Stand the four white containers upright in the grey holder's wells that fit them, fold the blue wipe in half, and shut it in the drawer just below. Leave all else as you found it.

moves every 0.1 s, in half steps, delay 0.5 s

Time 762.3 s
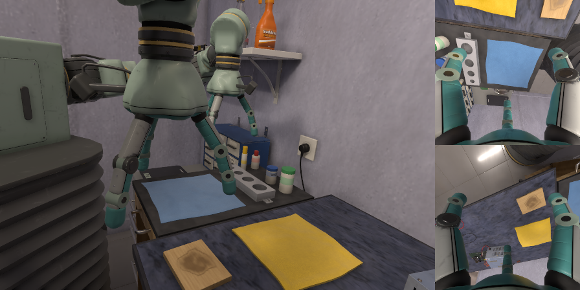C516 R484538323500600500541500591142t500418647i571541647m429541647e441489268 L504539409500600499459499409143t500582647i571459647m429459647e481504471

L561528541502452498500t500495500i490505500m510505500
L561528541502454498500t500494500i490505500m510505500
L563528540500452498500t500492500i490506500m510506500
L563528540500454498500t500492500i490506500m510506500
L563528540500452498500t500491500i491505500m509505500
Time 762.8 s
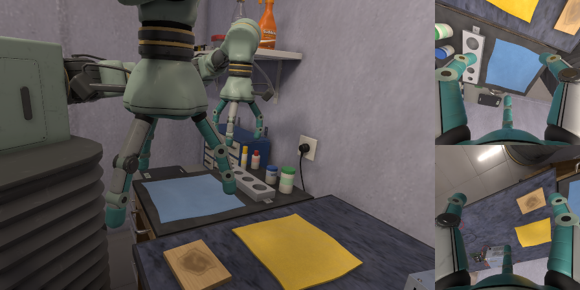C516 R484538323500600500541500591142t500418647i571541647m429541647e441489268 L513544415500600499481499402114t500566647i555468647m445468647e480506473

L563528540502454498500t500492500i496503500m504503500
L561528541502452500500t500492500i497502500m503502500
L563528540502452500500t500491500
L563528540502452500500t500494499i489506498m511506498
L563526540502454498500t500497500i499500500m501500500
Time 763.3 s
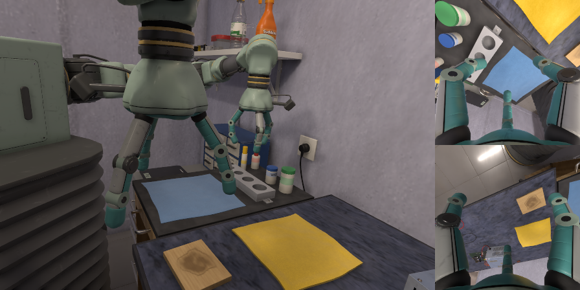C516 R484538323500600500541500591142t500418647i571541647m429541647e441489268 L527550424500600499515499401084t500556647i541476647m459476647e480509473

L561526541500454498500t500498500
L561526541500454498500
L561528541500452498500
L561530539502454498500
R498498498 L556530535502458498500
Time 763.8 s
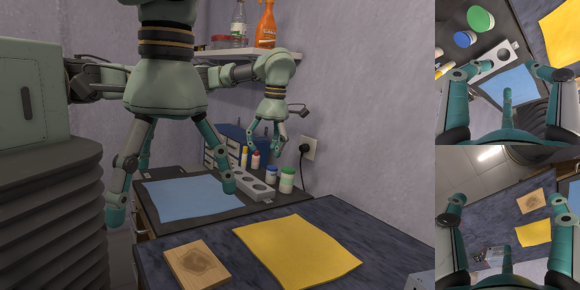C516 R484538323500600500541500591142t500418647i571541647m429541647e441489268 L540557432499600500547500412063t500543647i533481646m467481646e483512471

L550532530502464498500
L539530526502470498500
L528526520502478498500
L516514512
L505506505
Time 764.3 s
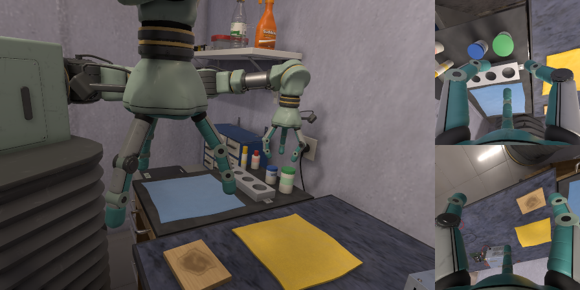C516 R484538323500600500541500591142t500418647i571541647m429541647e441489268 L554563441500600499574500433068t500542647i536479647m464479647e487514465

L500498500500498500500
hold
hold
hold
hold
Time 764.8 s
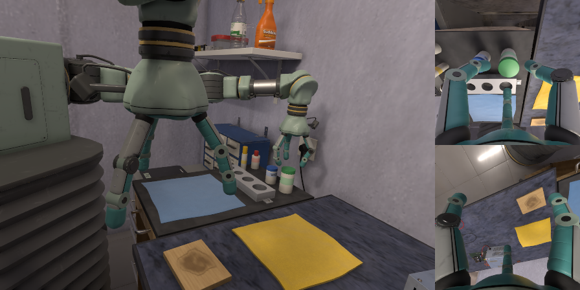C516 R484538323500600500541500591142t500418647i571541647m429541647e441489268 L561570446500600500585500447068t500542647i536479647m464479647e491516457

hold
L496496499
L493494497
L493492497
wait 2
L496496499
hold
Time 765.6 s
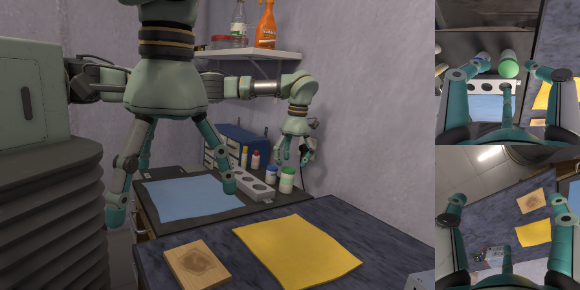C516 R484538323500600500541500591142t500418647i571541647m429541647e441489268 L561570446500600500585500447068t500542647i536479647m464479647e492516457

hold
L496512499t500495500i496503500m504503500
L495526497t500492499i491506498m509506498
L495540497t500497500i497502500m503502500
L495542497t500491498i489506497m511506497
L495542497t500501500i502499500m498499500
L495534497i503498501m497498501
L497522496
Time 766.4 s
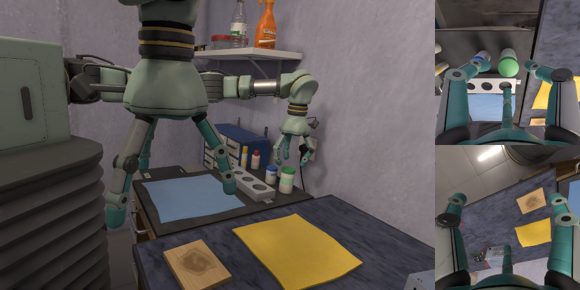C516 R484538323500600500541500591142t500418647i571541647m429541647e441489268 L561569445500600500585500447066t500541647i535479647m465479647e492516457

hold
hold
L496496499
hold
hold
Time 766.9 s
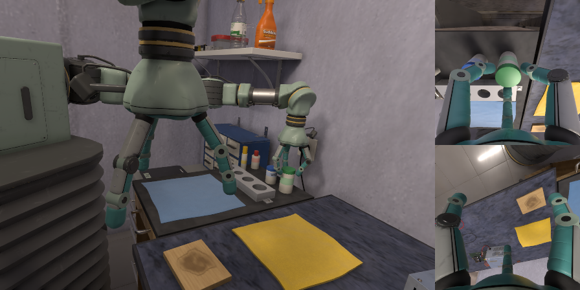C516 R484538323500600500541500591142t500418647i571541647m429541647e441489268 L561578445500600500585500447053t500535646i530483646m470483646e491521457

Lt500496501i495503500m505503500
hold
Lt500495500i495503500m505503500
Lt500494500i495503500m505503500
Lt500494500i495503500m505503500
Lt500494500i495503500m505503500
Lt500499500i499501500m505503500
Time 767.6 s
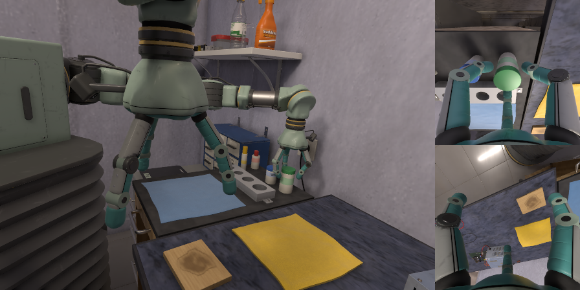C516 R484538323500600500541500591142t500418647i571541647m429541647e441489268 L561580445500600500585500447054t500535647i530483647m470483647e491522457

Lt500497499i497502499m502501499
Lt500492497i491506496m507504496
Lt500487495i485509493m513507494
Lt500488496i486508494m512507495
Lt500489496
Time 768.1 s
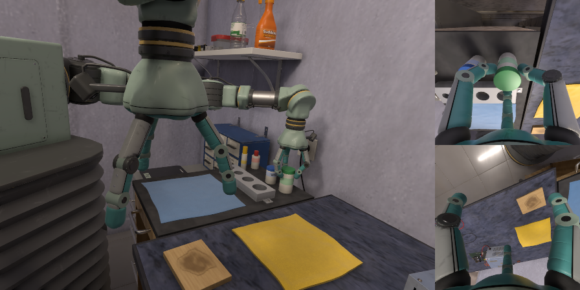C516 R484538323500600500541500591142t500418647i571541647m429541647e441489268 L561580445500600500585500447041t500529647i525485648m476486647e491522457

hold
Li487509495
hold
hold
L496476499
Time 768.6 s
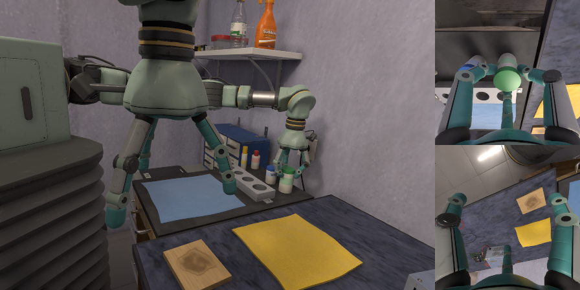C516 R484538323500600500541500591142t500418647i571541647m429541647e441489268 L561580445500600500585500447039t500527647i524485647m478487646e491522457

L493456497
L481436493
L461436484
L430454471
L402476461
L389492455i487510494
L392500457t500488496i486511493m513507495
L417506465t500487495i484512492m514508494
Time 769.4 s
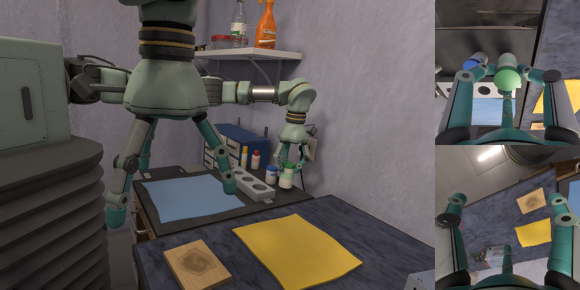C516 R484538323500600500541500591142t500418647i571541647m429541647e441489268 L560574444500600500585500447038t500527647i524485647m478487646e491519458

L447512476t500485494i482513491m516509493
L476510488
L489506496t500490497i488510495m510505496
hold
Li487510494
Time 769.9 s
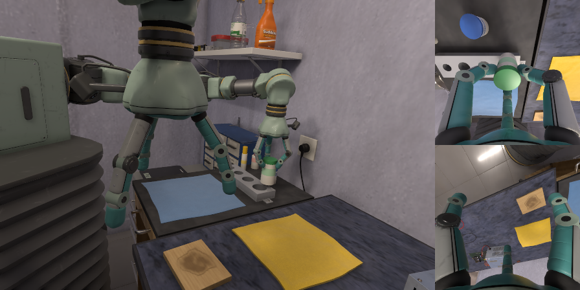C516 R484538323500600500541500591142t500418647i571541647m429541647e441489268 L541569437501600500585499447038t500527647i524485647m478487646e482518472

Lt500489496
hold
hold
hold
L498498498
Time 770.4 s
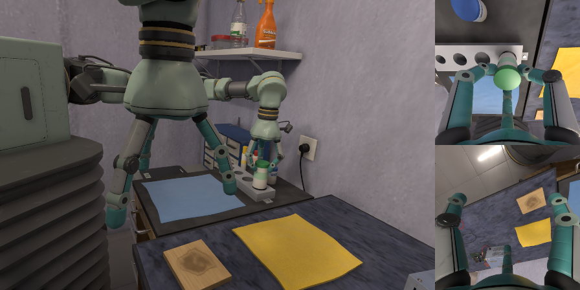C516 R484538323500600500541500591142t500418647i571541647m429541647e441489268 L537571435500600500585500447038t500528647i524486647m479487646e479520475

L500498498
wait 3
L498502498
L498510498
L498520498e505518493
L498526498
L498532498
L498532498
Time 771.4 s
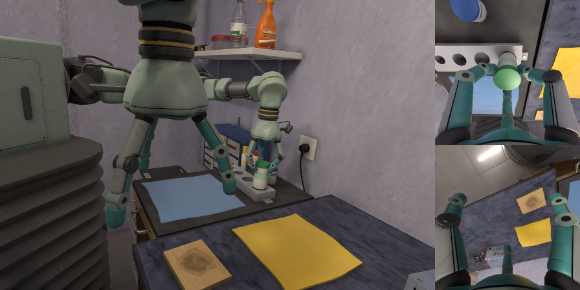C516 R484538323500600500541500591142t500418647i571541647m429541647e441489268 L537572434500600500585500447038t500528647i524486647m479487646e479520474

L498522498
hold
Lt500489496i486512494m510507496
Lt500487496i485513493m512508495
Lt500486495i483514492m514509494
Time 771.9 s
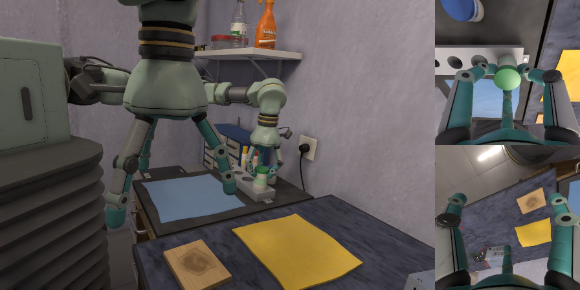C516 R484538323500600500541500591142t500418647i571541647m429541647e441489268 L537577434500600500585500447038t500528647i524486647m479487646e479522474

hold
L496502501
L496498501
hold
L496504501
L496506501
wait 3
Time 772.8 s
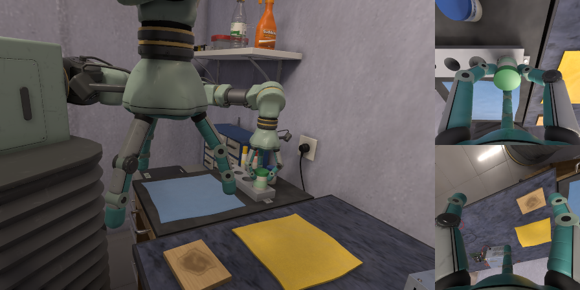C516 R484538323500600500541500591142t500418647i571541647m429541647e441489268 L537578434501600500585499447038t500527647i524486647m479487646e479523474

L496502501t500489496i487510494m511506496
L496498501t500496499i495504499m504502499
Lt500501500i501500500m499500500
L496494501t500502500i502499500m498499500
L496478499t500503500i503498500m497498500
L498456502t500504500i503498500m497498500
L504438512t500509500i508495500m490494500
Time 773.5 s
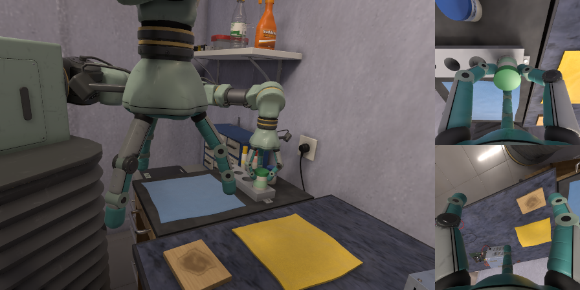C516 R484538323500600500541500591142t500418647i571541647m429541647e441489268 L537578434501600500585499447038t500528647i524486647m479487646e479524474

L515434530i506496500m491495500
L532450560
L547472588
L558490606
L561500610
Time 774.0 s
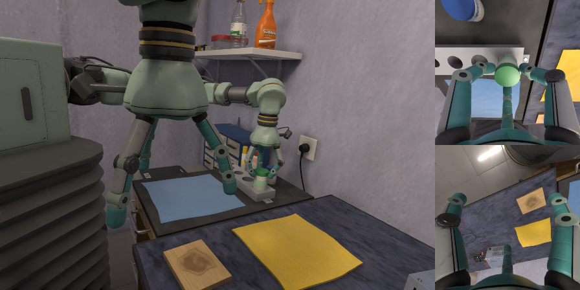C516 R484538323500600500541500591142t500418647i571541647m429541647e441489268 L537575435500600500585500447047t500533647i528484647m475485646e479522474

L550516593
L536530569
L519542541
L507542517
L501528504
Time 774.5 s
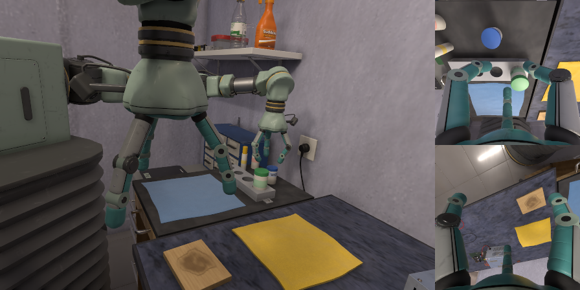C516 R484538323500600500541500591142t500418647i571541647m429541647e441489268 L545568449500600499585500447062t500539647i534480647m467481646e480518474

hold
hold
hold
L496514499t500495500i496503500m503502500
L495532497t500496499i496503499m503502499
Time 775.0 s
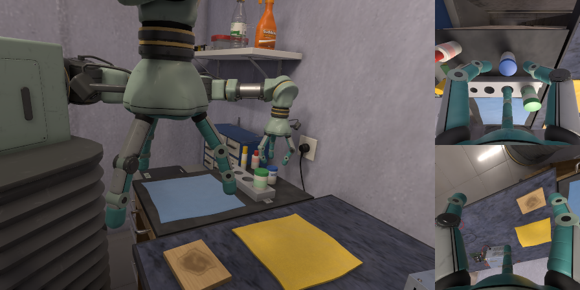C516 R484538323500600500541500591142t500418647i571541647m429541647e441489268 L552575461500600500585500447062t500539647i534480647m467481646e482519471

L493546497t500492498i490506497m509506498
L495544495t500498500i498501500m501501500
L495530497t500494499i493504498m506504499
Lt500502501i503498501m498499501
hold
Lt500503501i504498501
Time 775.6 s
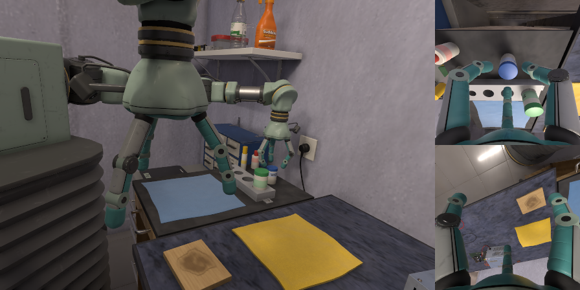C516 R484538323500600500541500591142t500418647i571541647m429541647e441489268 L552578461500600500585500447057t500536647i531482647m468482646e482521471

hold
hold
Lt500495500i496502500m504502500
hold
Lt500495500
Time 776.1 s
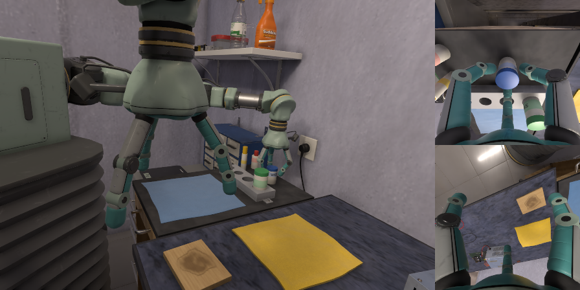C516 R484538323500600500541500591142t500418647i571541647m429541647e441489268 L552585461500600500585500447049t500533646i528484646m472484646e482524471

Lt500495500i496502500m504502500
Lt500495500i497502500m504502500
Lt500495500i497502500
Lt500499500i496502500m504502500
Li501500500m504502500
Li501500500m501501500
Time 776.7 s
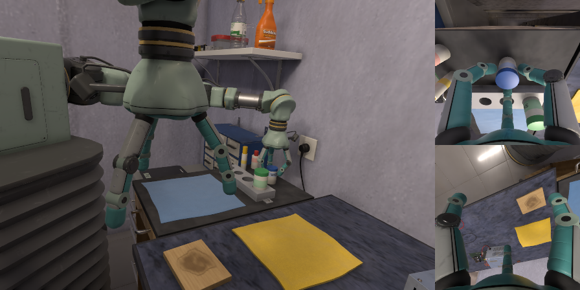C516 R484538323500600500541500591142t500418647i571541647m429541647e441489268 L552585461500600500585500447043t500529647i525485646m474485646e482524471

Lt500493498i494504498m505503498
Lt500489496i488507495m509505496
Li489506496
Lt500490496i489507495m510506495
hold
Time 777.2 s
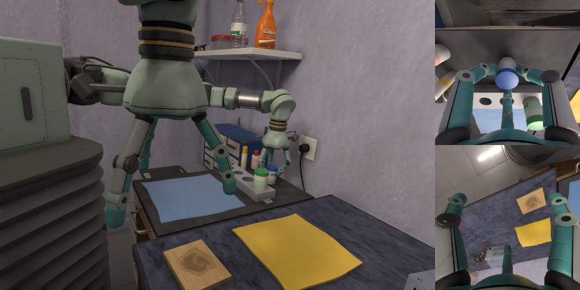C516 R484538323500600500541500591142t500418647i571541647m429541647e441489268 L552585461500600500585500447036t500526647i524486647m479488647e482524471

L496492499
L496476499
L494456499
L485440492500496500500
L467436483500490500500
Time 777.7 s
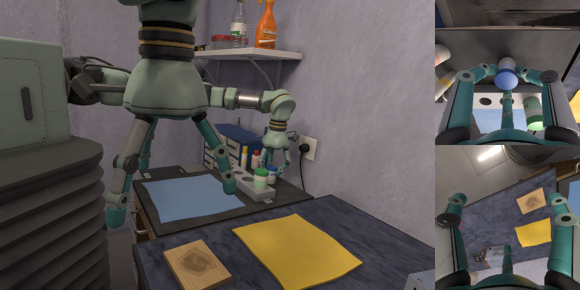C516 R484538323500600500541500591142t500418647i571541647m429541647e441489268 L552585461500600500585500447033t500523646i523487646m480488646e482524471

L438454468500480500500
L411474454500472500500
L396492448500466500500
L399500450500466500500t500490496i487508495m511507495
L425506462500474500500t500488496i485509494m513508494
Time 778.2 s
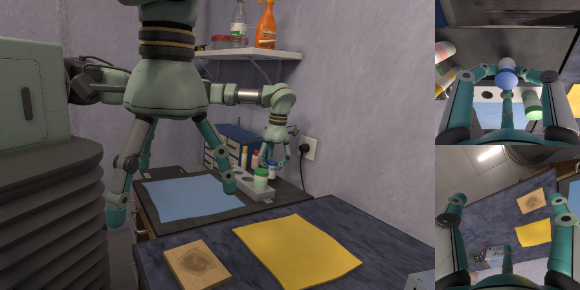C516 R484538323500600500541500591142t500418647i571541647m429541647e441489268 L551579460500600500586500448033t500523646i523487646m480488646e481522472

L453512475498484502500t500487495i484510493m514509493
L478512487
Lt500491496i489507495m510506495
Lm510506496
hold
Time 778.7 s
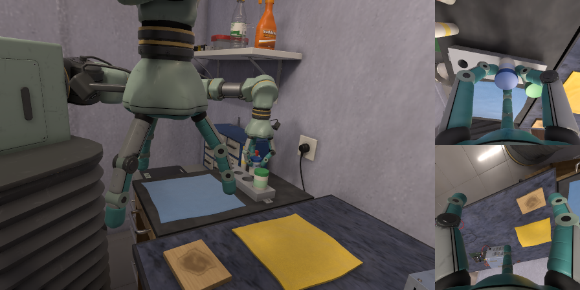C516 R484538323500600500541500591142t500418647i571541647m429541647e441489268 L533574451501600501594499467033t500523646i522487646m480488646e471520482

hold
hold
hold
L498502498
L500508498
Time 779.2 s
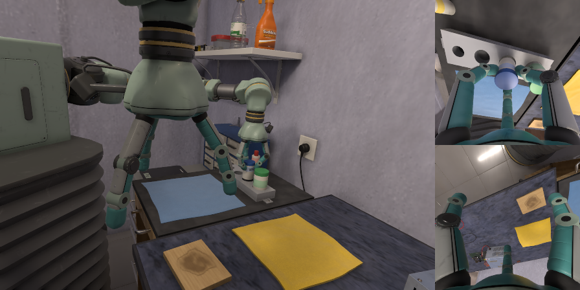C516 R484538323500600500541500591142t500418647i571541647m429541647e441489268 L529576449500600500596500471033t500523646i522487646m480488646e469520484

L500518498
L498524500
L498530500
L496530501
L498522498
hold
L498500498
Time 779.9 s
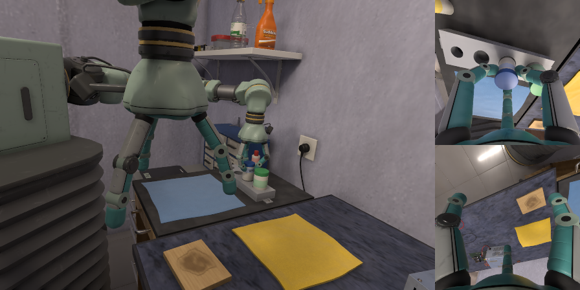C516 R484538323500600500541500591142t500418647i571541647m429541647e441489268 L530578449500600500596500471033t500523646i522487646m479488646e469520484

Li489508495m511507495
Lt500491497m510507496
hold
Lt500495498i494504498m505503498
Lt500499500i500499500m500499500
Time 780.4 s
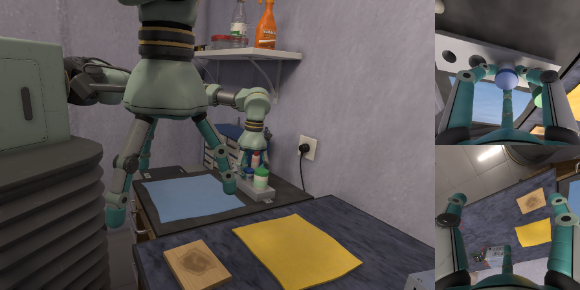C516 R484538323500600500541500591142t500418647i571541647m429541647e441489268 L530584449500600500596500471033t500523646i522487646m479488646e469522484

Lt500501500i501499500m499499500
Lt500503500i502499500m498499500
Lt500504500i503499500m497498500
Lt500506500i505497500m495497500
Li503498500
Lt500503500
hold
Lt500501500
L498486498
L498466498
L498440498
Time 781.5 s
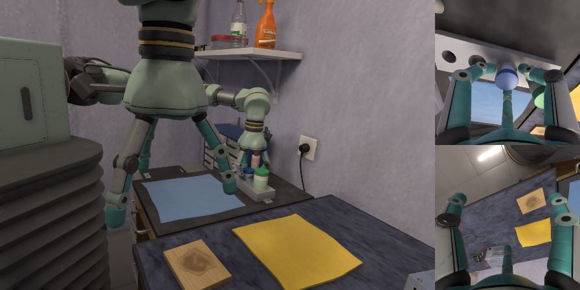C516 R484538323500600500541500591142t500418647i571541647m429541647e441489268 L530584449500600500596500471046t500530647i528484646m474485646e469522484

L498414498
L499406506500504498500
L503414520500510500500
L509440543500520500500
L517466564500532500500
L520486582500540500500
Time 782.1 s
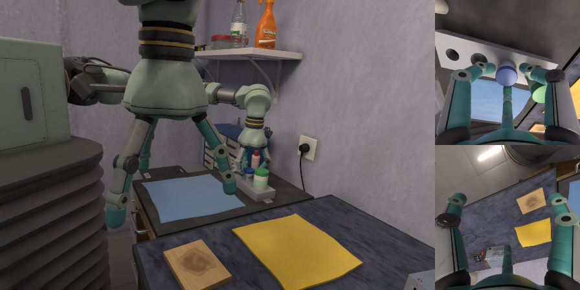C516 R484538323500600500541500591142t500418647i571541647m429541647e441489268 L530580449500600500596500471048t500532647i528484646m473484646e469521484

L523496589500544500500
L523498591502546500500
L523498591502546500500
L523496591502546498500
L523496591500546498500
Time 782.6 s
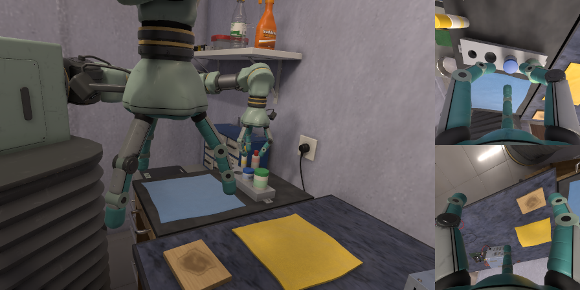C516 R484538323500600500541500591142t500418647i571541647m429541647e441489268 L531565455500600500593500462048t500532647i528484646m473484646e468517485

L523496591500546498500
L523496589502546500500
L520504582502542500500
L517516568502536500500
L510530549502524500500
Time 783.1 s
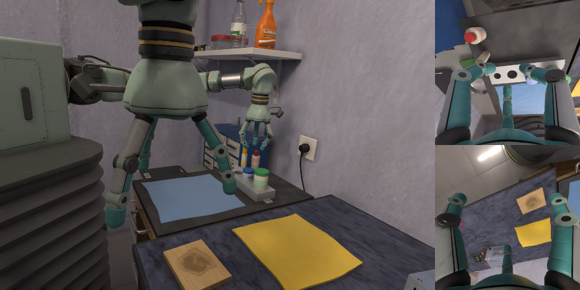C516 R484538323500600500541500591142t500418647i571541647m429541647e441489268 L536565474500600500576500435048t500532647i528484646m473484646e468516485

L504536526502514498500
L499532508
L498520500
L498506498
L498498498500500500500
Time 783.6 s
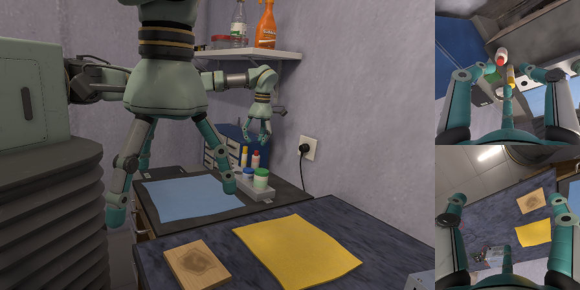C516 R484538323500600500541500591142t500418647i571541647m429541647e441489268 L541566492500600500552500415048t500532647i528484646m473484646e472515482

hold
hold
L496496499
hold
hold
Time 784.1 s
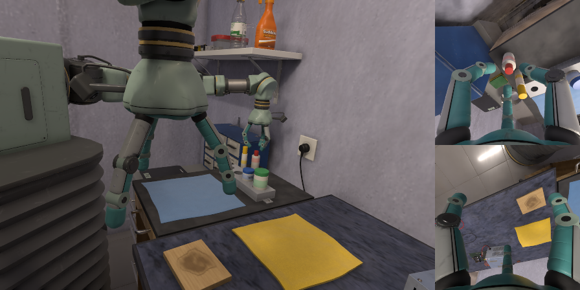C516 R484538323500600500541500591142t500418647i571541647m429541647e441489268 L543573495501600500547500412048t500532647i528484646m473484646e473517481

hold
L493496497
hold
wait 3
L498510498t500494500i496502500m504502500
L497524496
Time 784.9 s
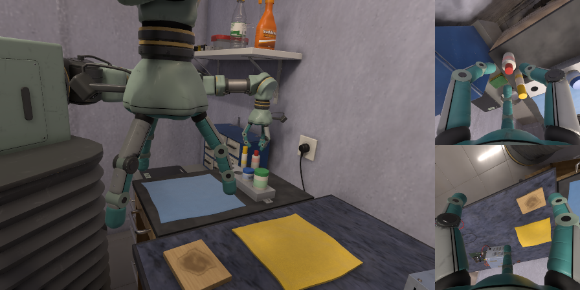C516 R484538323500600500541500591142t500418647i571541647m429541647e441489268 L543573495500600500547500412048t500532647i528484646m473484646e473517481

L497534496t500494500i496502500m504502500
L495532497t500495500i496503500m504502500
L495520497i496503500m504502500
Lt500498499i498501499m502501499
Lt500494497i493504497m507504497
Lt500501500i499501500m501501500
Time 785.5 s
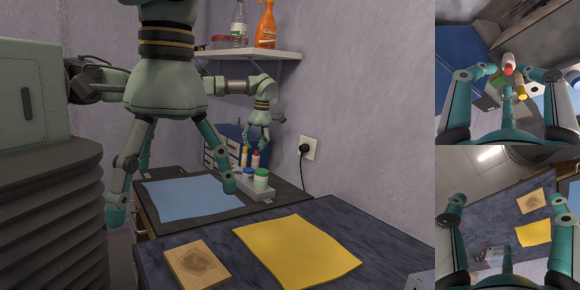C516 R484538323500600500541500591142t500418647i571541647m429541647e441489268 L542574495500600500547500412042t500528647i525485646m475486646e473517481

Lt500501501i500500501
Lm498499502
Lt500496501i497501501m502501501
Lt500495500
Lt500495500i496502500m504502500
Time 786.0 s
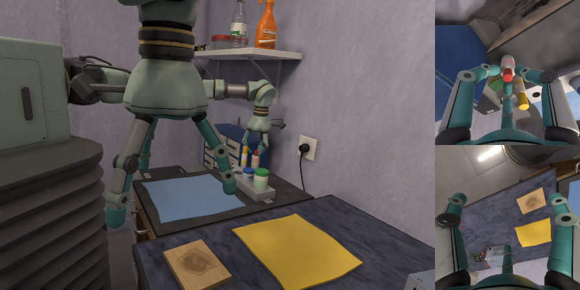C516 R484538323500600500541500591142t500418647i571541647m429541647e441489268 L542579495500600500547500412029t500522646i520488645m480488645e473519481

Lt500494500i495503500m504503500
Lt500495500m504503500
Lt500495500i496503500m504503500
Lt500499500i499501500m505503500
Lt500496498i495503498m504502498
Lt500491495i489506494m510505494
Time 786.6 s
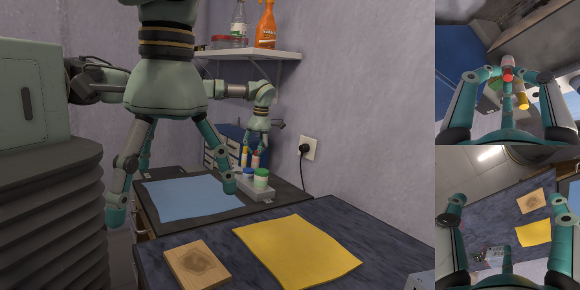C516 R484538323500600500541500591142t500418647i571541647m429541647e441489268 L542579495500600500547500412023t500518647i517490647m483490647e473519481

Lt500489495i487507493m511506493
hold
Lt500491496i488507493
hold
hold
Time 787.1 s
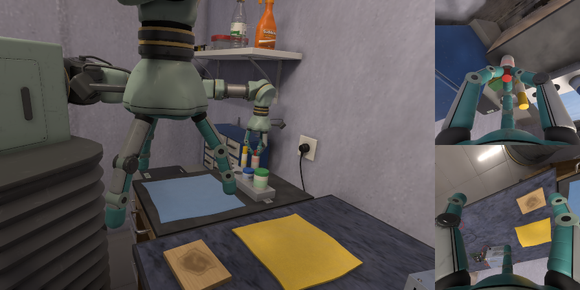C516 R484538323500600500541500591142t500418647i571541647m429541647e441489268 L542579495500600500547500412015t500514647i514492647m487493647e473519481

L496474499
L496450499
L495426493500496500500t500491495i487508493m511507493
L491420481500490500500
L485440460500478500500t500490495m512507493
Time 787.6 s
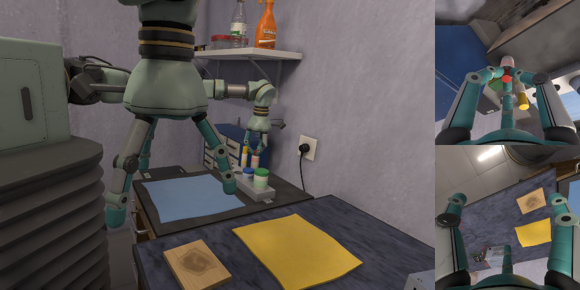C516 R484538323500600500541500591142t500418647i571541647m429541647e441489268 L542579495500600500547500412013t500513647i513492647m487492646e473519481

L477466437500464500500i486508492
L466488418500456500500
L453498408500452500500m512508493
L435498401500454500500t500489495m513508493
L423498399500456500500t500488494i484509491m514509492
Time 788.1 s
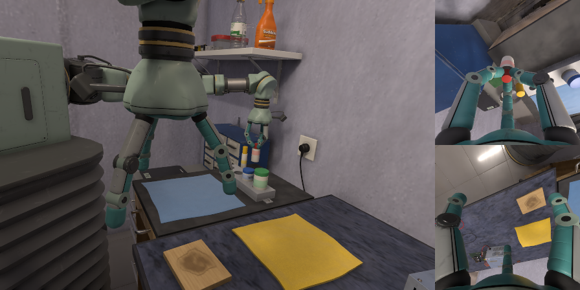C516 R484538323500600500541500591142t500418647i571541647m429541647e441489268 L542570494500600500549500413013t500513646i513492647m487493646e472516482

L419502404498460500500i483510490m515509491
L429506416498466500500
L450518443498478502500
L473526470498488502500
L488524490
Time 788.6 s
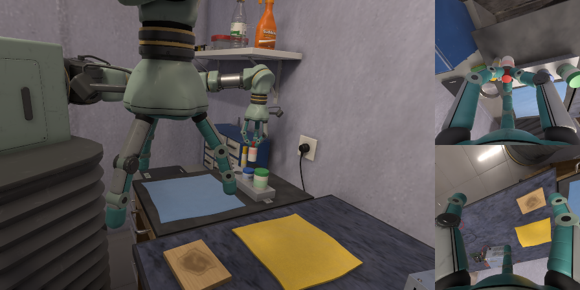C516 R484538323500600500541500591142t500418647i571541647m429541647e441489268 L535566478501600501571500430013t500513646i513492647m487493646e465516487

hold
hold
hold
hold
hold
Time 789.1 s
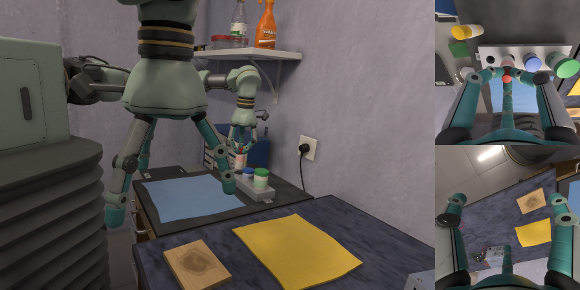C516 R484538323500600500541500591142t500418647i571541647m429541647e441489268 L523568463500600501585500447013t500513646i513492646m487493646e459515492

hold
hold
hold
L500496498
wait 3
L500502498
L500508498
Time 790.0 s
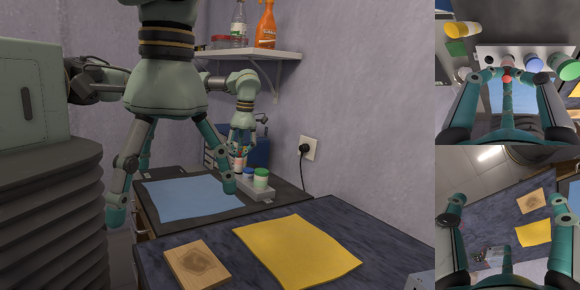C516 R484538323500600500541500591142t500418647i571541647m429541647e441489268 L522571463500600500585500447013t500513646i513492646m487493646e459515492

L500518498
L498526498
L498532498
L498532498
L498522498500500498500
hold
